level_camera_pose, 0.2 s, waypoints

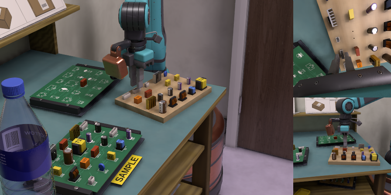R -43 688 1410, 0 100 0, 76 0 -65, 17. Camera 1582, -1 46 89, 100 2 0
R489672603500600500576500435017

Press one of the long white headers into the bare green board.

R489676603
